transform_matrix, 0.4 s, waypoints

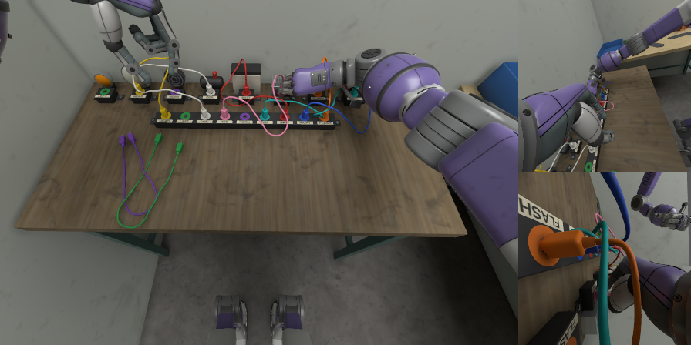R 668 -78 44, 60 50 -63, -47 85 23, 0, tips 10 43 121, 15 64 127, 7 45 63, -10 43 56. L 449 158 264, -23 -11 -97, -42 91 0, 15, tips 15 -26 124, 15 -68 125, 6 -43 74, -10 -40 66. Base. Head 0 62. Camera 152 0 483, 47 0 -88, 0 -100 0
right matrix: -0.650 -0.468 0.599 0.668 -0.154 0.853 0.499 -0.078 -0.744 0.232 -0.627 0.044; gripper: 0.000; thumb: 0.010 0.043 0.121; index: 0.015 0.064 0.127; middle: 0.007 0.045 0.063; ring: -0.010 0.043 0.056
left matrix: -0.878 -0.421 -0.229 0.449 -0.406 0.907 -0.109 0.158 0.254 -0.003 -0.967 0.264; gripper: 0.015; thumb: 0.015 -0.026 0.124; index: 0.015 -0.068 0.125; middle: 0.006 -0.043 0.074; ring: -0.010 -0.040 0.066
base: 0.000 0.000 0.000
head: 0.001 1.080

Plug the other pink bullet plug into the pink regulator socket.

right matrix: -0.652 -0.461 0.602 0.666 -0.162 0.860 0.483 -0.077 -0.740 0.218 -0.636 0.047; gripper: 0.001; thumb: 0.014 0.057 0.115; index: 0.019 0.041 0.118; middle: 0.007 0.045 0.062; ring: -0.010 0.042 0.056
left matrix: -0.881 -0.417 -0.224 0.481 -0.404 0.909 -0.103 0.158 0.247 0.000 -0.969 0.260; gripper: 0.014; middle: 0.006 -0.044 0.074; ring: -0.010 -0.041 0.066
base: -0.001 0.000 0.000
